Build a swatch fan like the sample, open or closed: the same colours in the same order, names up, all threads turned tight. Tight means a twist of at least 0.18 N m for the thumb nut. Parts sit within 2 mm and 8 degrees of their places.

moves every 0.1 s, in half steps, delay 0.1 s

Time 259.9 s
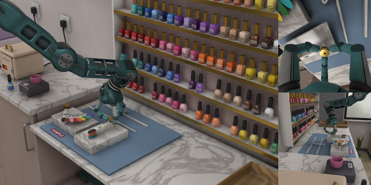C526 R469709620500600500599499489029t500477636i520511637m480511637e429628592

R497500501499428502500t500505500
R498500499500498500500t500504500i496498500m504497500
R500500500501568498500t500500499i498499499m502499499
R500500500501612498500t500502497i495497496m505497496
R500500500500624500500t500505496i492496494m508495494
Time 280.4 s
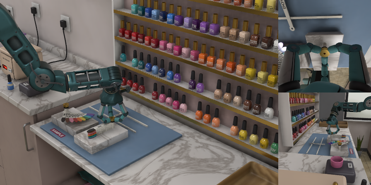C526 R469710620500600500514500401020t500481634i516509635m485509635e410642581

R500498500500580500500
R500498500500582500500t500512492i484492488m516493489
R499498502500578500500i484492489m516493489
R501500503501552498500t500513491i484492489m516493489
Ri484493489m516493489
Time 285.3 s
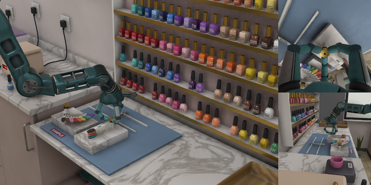C526 R469709620500600500443500418019t500483635i515509635m484509635e399646579

R500498500500520500500
R500500500500500500500
hold
hold
hold
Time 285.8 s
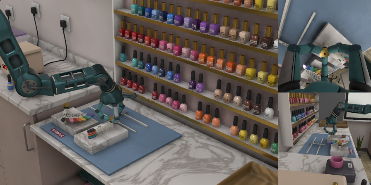C526 R469709620500600500437500422019t500483635i515509635m484509635e398647579

hold
Rt500511492i483491487
Rt500505497i491495495m509495495
Rt500499500i499500500m501500500
Ri501500500m499500500
Rt500499500i501501500m499500500
Rt500498499i501501499m499501499
Ri502501499m499501499
Rt500498499m499501499
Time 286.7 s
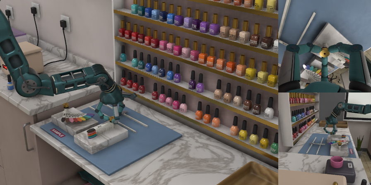C526 R469709620500600500437500423024t500480635i517510636m482510636e398647579

Rt500499500
hold
Rt500499501i501500501m499500501
Rt500499501
Rt500499501
Rt500499501
hold
hold
R500502500
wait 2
R500500500500494500500
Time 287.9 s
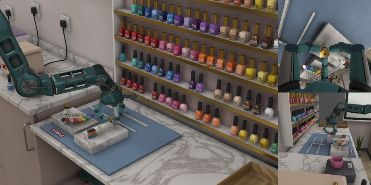C526 R469710620500600500437500423029t500477636i519511636m481511636e398647579

R498500499500458500500
R499502497500420500500
R501500498500400500500
R502498501500402500500
R502498501500424500500
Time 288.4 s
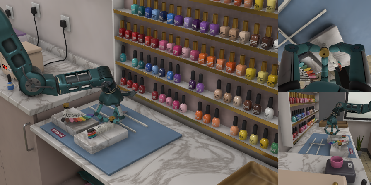C526 R469710620500600500468500405029t500477636i519511636m481511636e404645580

R502500501502452501500t500503500i498499500m502499500
R500500500502476501500t500505500i496498500m504498500
hold
Rt500499500i499499500m504498500
Rt500502499i496498498m504498498
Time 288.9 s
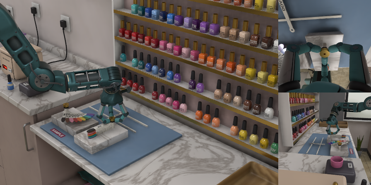C526 R469710620500600500517500401023t500480637i517510636m483510637e410642581

Rt500508495i489494492m511494492
Rt500513492i483490487m516491487
Rt500510493i487492490m513493490
Ri488493491m512493491
Rt500511493i486492490m513492490
Rt500512492i484491488m515491488
Rt500513491i483490486m517490486
hold
Rm517490487
Ri483490487m516490487
R502496501
hold
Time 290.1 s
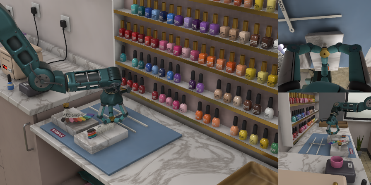C526 R469710620500600500516500401020t500481635i516509635m485509635e410642581

hold
R502496501498534499500
R502496501498562499500
R502496501501552498500
Rt500511493i486491489m515491489
Rt500513492i484490488m517490487
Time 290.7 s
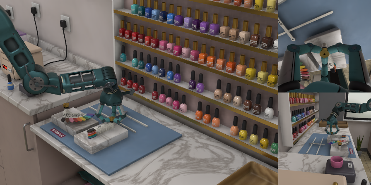C526 R469710620500600500486500401019t500482635i515509635m485509635e405644580

Ri484490487
R500498500500506500500t500513491i484490487
R500498500500532500500i484490487
R500498500500554500500
R500496500500544500500
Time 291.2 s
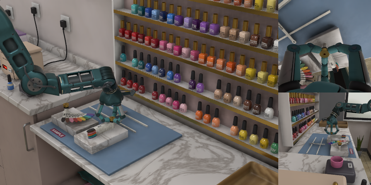C526 R469710620500600500473500404019t500482635i515509635m485509635e404645580

R500498500500522500500
hold
R502498501
R502498501498506499500
R500498500498530499500i484490488m517489486
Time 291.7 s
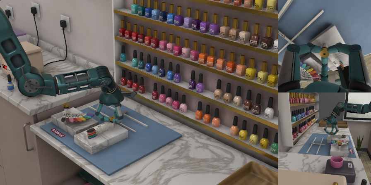C526 R469710620500600501460501409020t500482635i515509635m484509636e401646579

R500498500500554500500
R502498501500544500500
R502498501500520500500
hold
hold
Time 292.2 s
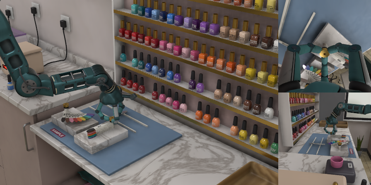C526 R469710620500600500437500423019t500482635i515509635m484509635e398647579

Rt500509494i488492492m513491490
Rt500503498i495497497m505497497
Rt500499500i499500500m500500501
R500500500t500499500i501500500m499500500
Rt500498500i501501500
Rt500498500i502501500m499501499
Rt500497499i502501499
Rm499501499
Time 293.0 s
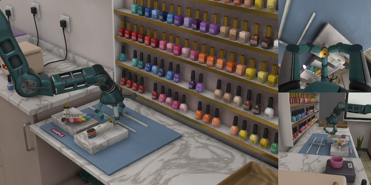C526 R469709620500600500436500423024t500480636i517510636m482510636e398647579

Rt500499499
Rt500500501
Rt500500501i501500501m499500500
Rm499500501
Rt500499501i501501501
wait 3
R498502499
hold
hold
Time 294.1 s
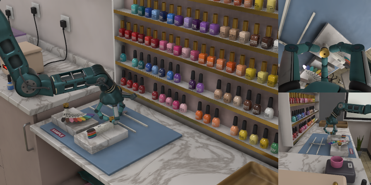C526 R469710620500600500436500423029t500477636i519511636m480511636e398647579

hold
R500486500t500495500i505503501m495503500
R498472499t500490502i510506503m490506503
R495454497504500491500t500487507i513508509m487508508
R488444492512500479500t500494506i501500500m500500499
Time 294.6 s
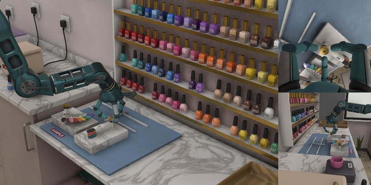C526 R469706620501600501436501423043t500470638i525515638m474515638e397647579

R476434486521500463500t500499499i501501498m499500498
R466430482527498451500t500498501i504502504m496502504
R462432481528498449500t500491510i508505512m489507514
R466436482526500452500t500485512i515508513m487508513
R474450485521502463500t500483508i515509507m485509507
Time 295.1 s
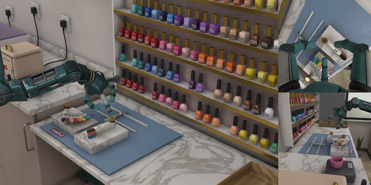C526 R463689617535591520444538426064t500460647i535520648m464521648e375650569

R482464490514504473500t500486503i513508503m488507502
R492482494
hold
R500500500t500498500
hold
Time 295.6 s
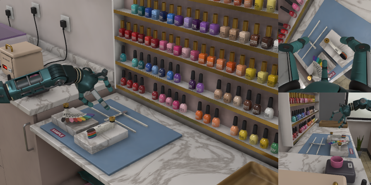C526 R460682615550583526450552431097t500443653i549528653m451528652e362649564

hold
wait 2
R500500500501500498500
R502500501
hold
hold
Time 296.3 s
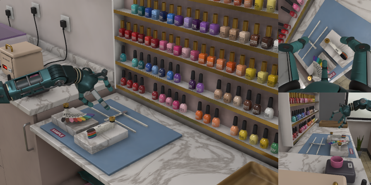C526 R461682615550582526450552431098t500442653i549529653m451529652e361649564

hold
hold
hold
hold
hold
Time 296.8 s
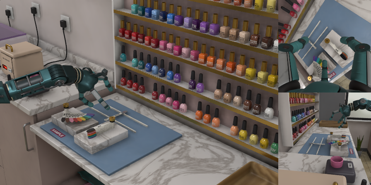C526 R461682615550582526450552431098t500442653i549529653m451529652e362649564

hold
hold
hold
hold
hold
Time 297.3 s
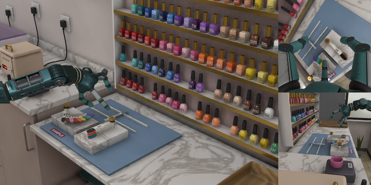C526 R461682615550582526450552431098t500442653i549529653m451529652e362649564

done
